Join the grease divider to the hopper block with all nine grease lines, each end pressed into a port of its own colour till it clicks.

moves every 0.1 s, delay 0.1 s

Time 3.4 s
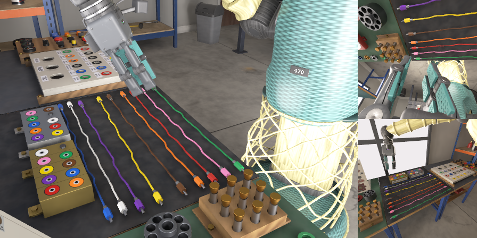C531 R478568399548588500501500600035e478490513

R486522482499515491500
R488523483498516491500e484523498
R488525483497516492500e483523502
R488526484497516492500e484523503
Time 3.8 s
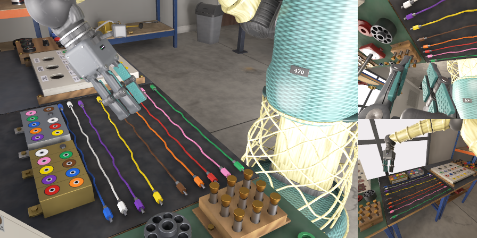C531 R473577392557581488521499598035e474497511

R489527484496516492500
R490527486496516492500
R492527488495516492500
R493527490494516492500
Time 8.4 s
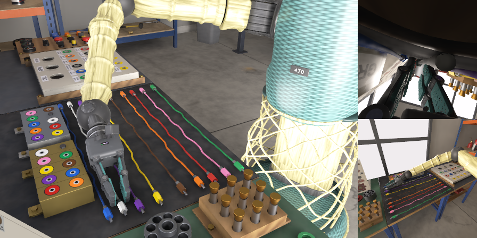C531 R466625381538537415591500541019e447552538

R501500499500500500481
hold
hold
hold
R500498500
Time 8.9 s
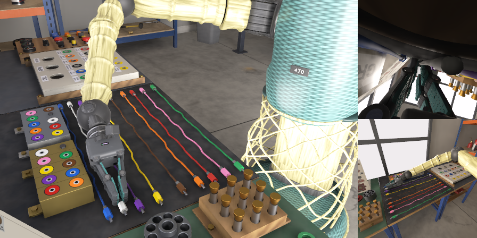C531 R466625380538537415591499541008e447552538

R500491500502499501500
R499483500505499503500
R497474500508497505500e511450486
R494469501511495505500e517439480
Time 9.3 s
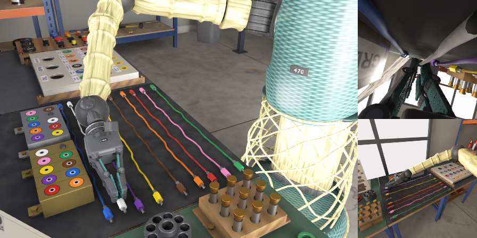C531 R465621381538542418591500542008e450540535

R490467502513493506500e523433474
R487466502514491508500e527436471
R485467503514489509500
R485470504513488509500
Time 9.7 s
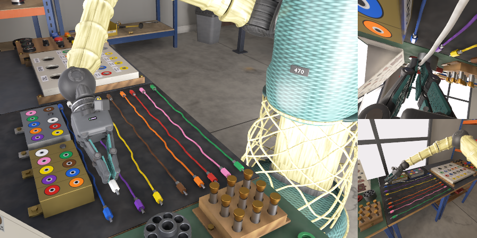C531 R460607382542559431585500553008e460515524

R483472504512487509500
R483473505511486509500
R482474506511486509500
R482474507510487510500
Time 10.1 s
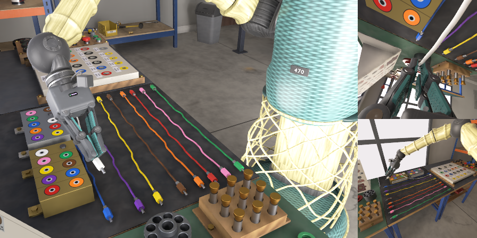C531 R454597384545573448575501566008e467505517

R481474508509487510500
R481476510509486510500
R481479510509486511500e512492483
R482481509508486512500
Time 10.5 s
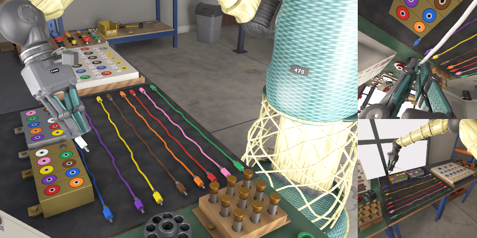C531 R446586387542585468561500579008e473499508

R483483510507486512500
R484486511507486512500
R483490511506487512500
R484493511506487513500
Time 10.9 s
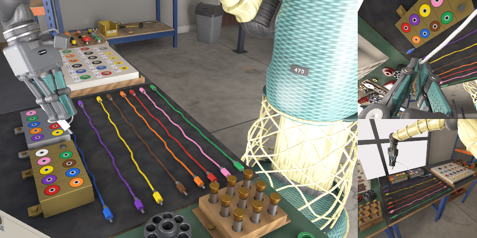C531 R437578392529595486541501591008e479495501

R484497512505486513500
R485498513504486513500
R485499514504486514500
R485499514503487514500e507489505
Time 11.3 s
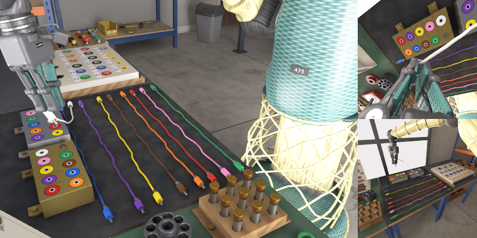C531 R430577398513599496522501598008e483490500

R487499513502487514500
R488500513501486514500
R490500513501486513500
R492499512500487513500
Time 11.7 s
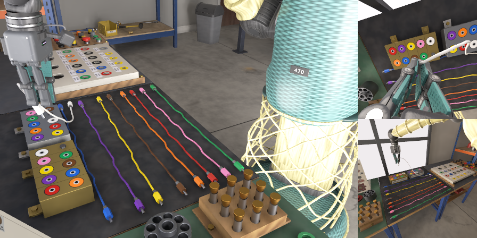C531 R424577404492600499501501600008e487484505

R492501512499487513500
R493502512499486513500
R494505511498485512500
R495510510498485510500e499492519
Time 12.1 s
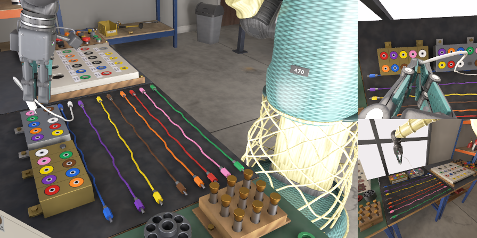C531 R421577408476597496484500599008e489479509

R496519510498484508500e493499519
R496530508498484506500
R497538505498487503500
R499539502499491501500
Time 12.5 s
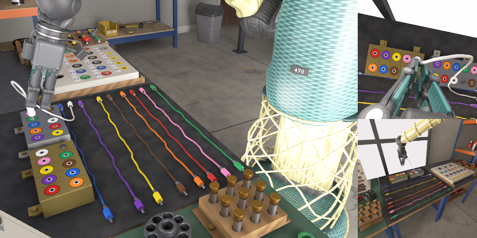C531 R418588413466593484458500591008e486479517

R500536501e490513494
R500529500500498500500e493511492
R501520500e496507493
R501512500e498504495
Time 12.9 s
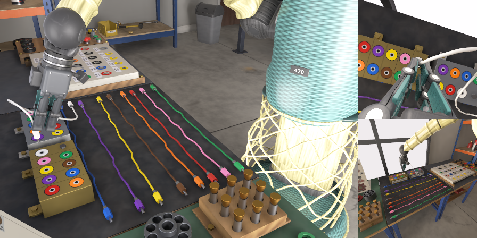C531 R418602413467593482453500588008e483484514

R501505500e499502498
Re499501499
hold
hold
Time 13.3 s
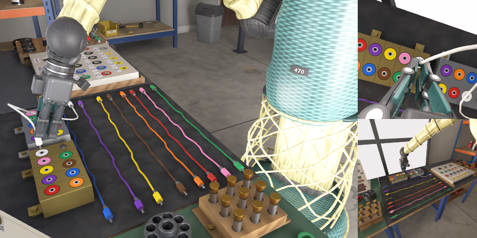C531 R418604413467593482453501588008e482484513

R499504502500501500500
R499508503500501499500
R499508502
R500506500
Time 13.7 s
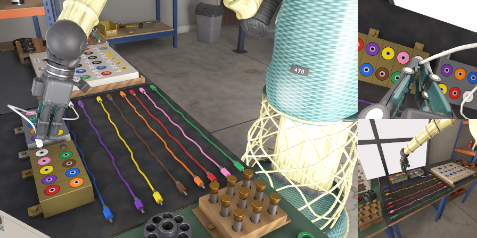C531 R418607414468593482453501588008e482486513

R501505500
R501505500
R500503500
hold
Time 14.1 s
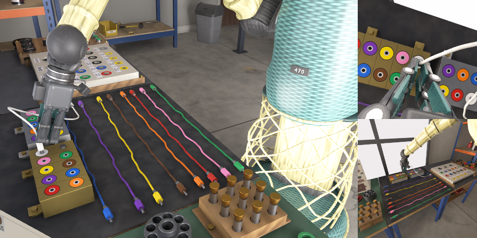C531 R418609414468593482453501588008e481486512

hold
R500503500
R500506500
R500507500
R500506500
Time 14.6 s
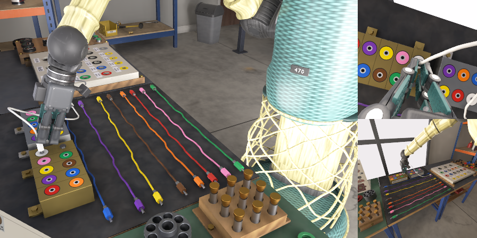C531 R418610414468593482453501588008e481486511

R500505500
R500505500e496505500
R500506500
R500507500
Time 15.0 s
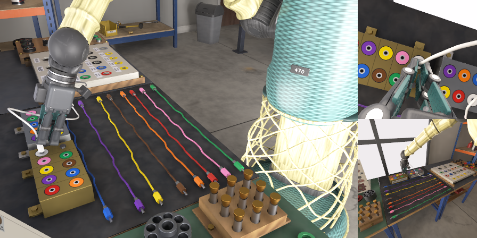C531 R418610414467593482453501588008e481487511

hold
hold
R500508500
R500509500
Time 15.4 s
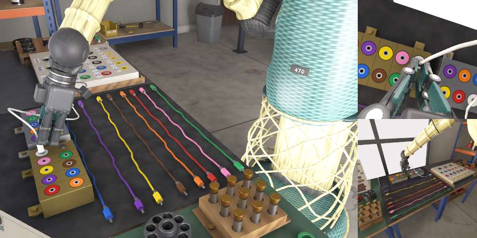C531 R418611414467593481453501588008e481487511

R500510500
hold
R500510501
R500510501502500498500
hold
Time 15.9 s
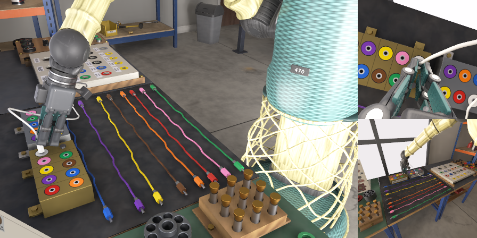C531 R418611414466592481453501588008e482487511

hold
R500511500
R500512500
R500513500
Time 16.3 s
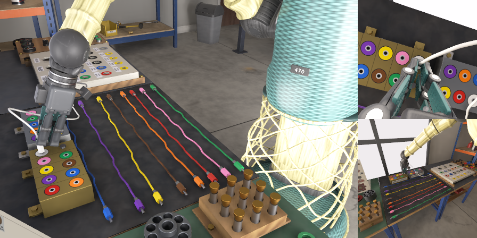C531 R418611414466592482454501589008e482487510

R500514501
hold
hold
hold
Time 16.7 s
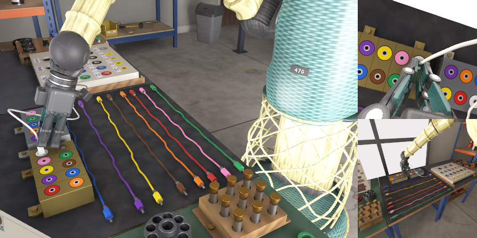C531 R418612414466592482453501589008e482487510

hold
R500505500
R500502500
R500499500
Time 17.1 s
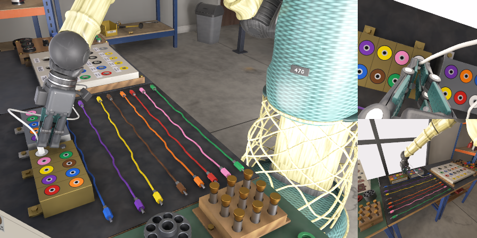C531 R418612414467593482453500588008e481487510

R500498500
hold
hold
R501498500500500500527
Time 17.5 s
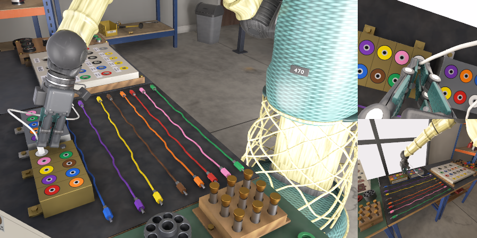C531 R418612414469593483453501588008e481488511

hold
hold
hold
R500500500
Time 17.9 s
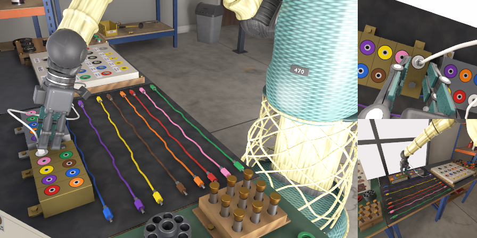C531 R418611414469593483453501588035e481488511

hold
R502495501
R505487502
R508475504e507487513
R510464505e509482519
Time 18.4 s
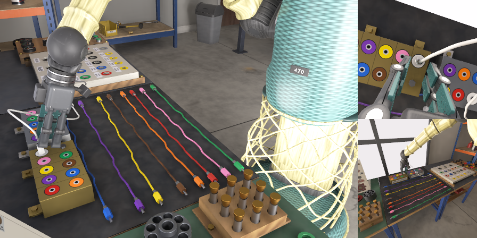C531 R419608414469593483453501588035e482484514

R510456508500497500500e508481527
R509451511500493500500e504483536
R504456514501488499500e496493542
R498467518503485496500e486506543
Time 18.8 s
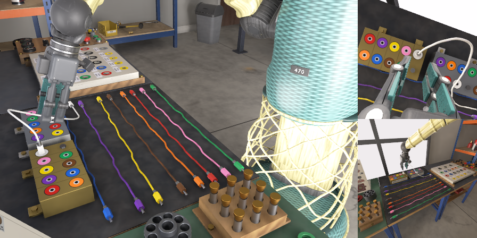C531 R423591418469593481449501586035e485478524

R493480520505483494500e479516538
R490490520507483493500e477520529
R490495521508484492500
R490498521509485492500
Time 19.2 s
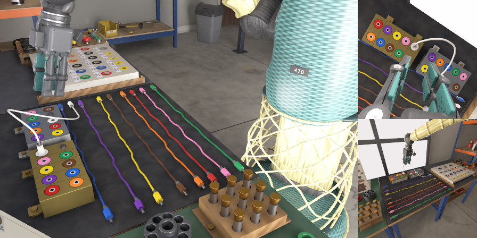C531 R420580427483597482428500569035e476485542

R490499523510486492500
R490499525511486493500
R490500525512486493500
R490500527512486494500
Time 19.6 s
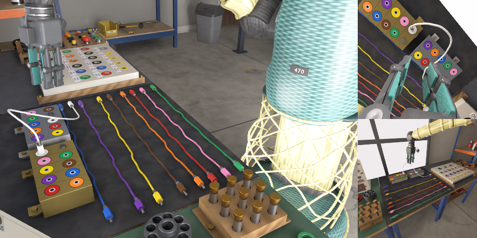C531 R415580437496600494415500552035e471491543

R491500527512486494500e494510497
R491500528513487495500e495509496
R492501528514487496500
R492501527514486497500
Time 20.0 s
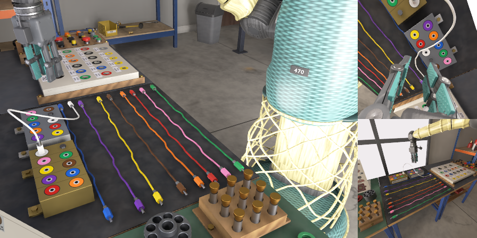C531 R411580449505599512406500533035e469494543

R493501527514486497500
R494502527514486498500
R495504528514486499500
R496506528514486499500
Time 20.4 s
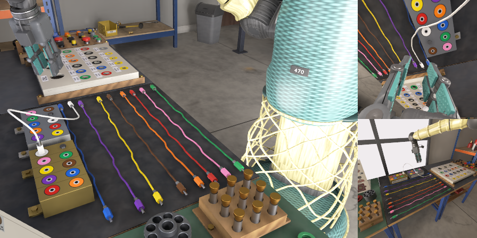C531 R408581461504595532401500513035e469494540

R496508527514486500500e500500498
R496512527514486501500
R497515527514486502500
R499516525514486502500
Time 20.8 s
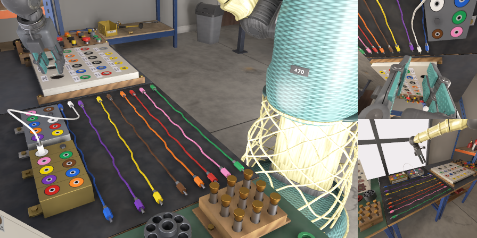C531 R406585474496586550400500492035e470493540

R500519522513486503500
R500522520513486503500e501499494
R501525519513487504500e500501491
R502528517513487505500e501501487
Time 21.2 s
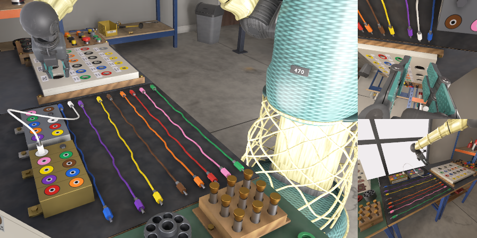C531 R406593482483576562404500473035e470493538

R503530515514488506500e501503480
R504531512514489506500e500506473
R503532510514491506500e499510468
R503529506513493507500e499513465
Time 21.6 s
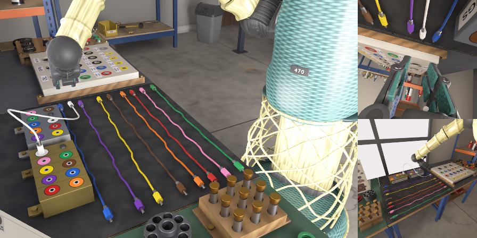C531 R407606489465560572410500457035e470494530

R503525503512496507500e499516465
R503520500510498506500
R501516499507500504500
R501511499505500503500
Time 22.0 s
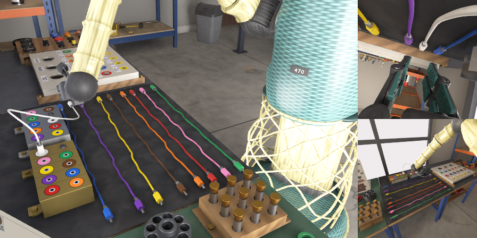C531 R407618491455541579413500450035e470502512

R501506499503500502500
hold
hold
hold
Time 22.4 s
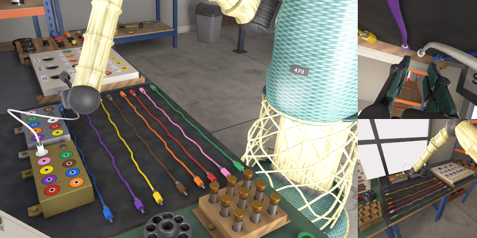C531 R408620490454537581413500450035e470504509

hold
R500500500500500500484
R501503501
R501505501
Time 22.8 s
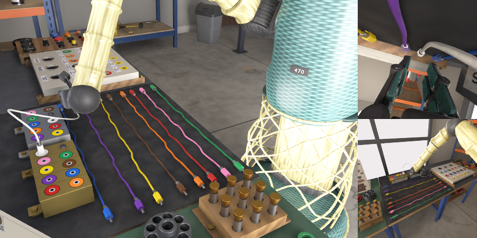C531 R408621490454537580413500450022e470504509

R500505501
R500505500
R501505500
R501505500
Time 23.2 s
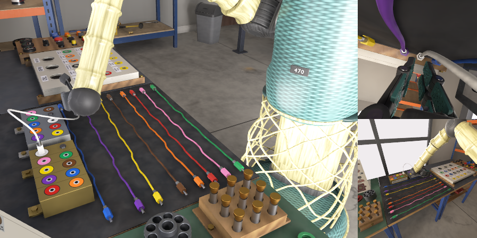C531 R408623491454537580413500450019e469506508

R500505500500501500500e497505501
R500504500
hold
R501501500
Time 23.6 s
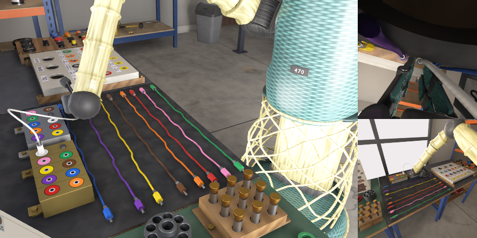C531 R407625491455537581413500451019e468507508

R501501500
R501502500
R500503500
R500500500
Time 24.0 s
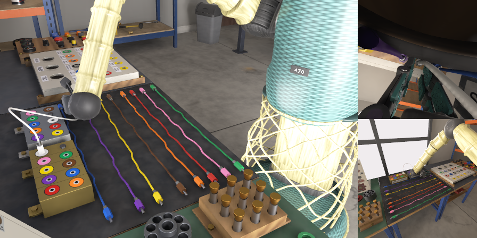C531 R408626491455537581413500451019e468508508

hold
hold
hold
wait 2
R501500500500500500481
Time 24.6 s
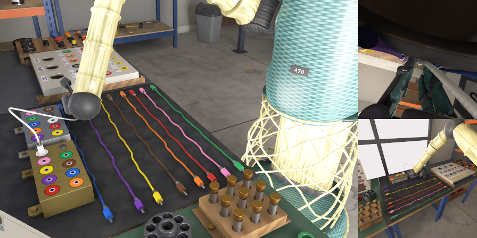C531 R408626491455537581413500451019e468508508

hold
hold
hold
R500497500499500499500
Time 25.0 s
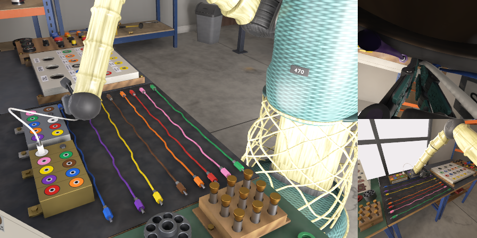C531 R408626491455537581413500451008e468508508

R500489500497500498500
R499480499494501497500
R499472497491503496500e502480529
R498468494489505495500e501481535
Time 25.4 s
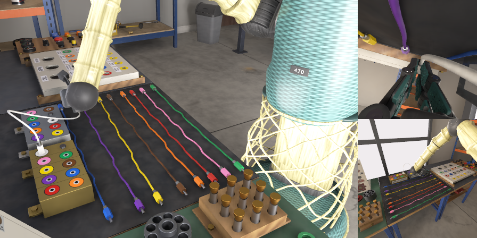C531 R407618490458546578412500453008e469501515

R496467493487508494500e500484535
R496468492487510493500e500488532
R496469490487511494500e499493528
R496471490487512495500
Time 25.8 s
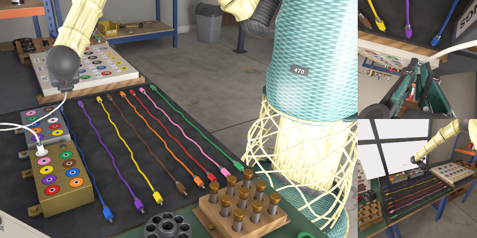C531 R406604487473564572406500465008e469496529

R496473490487513496500
R497474489487513497500
R497474487487513498500
R498474486487513498500e498500515
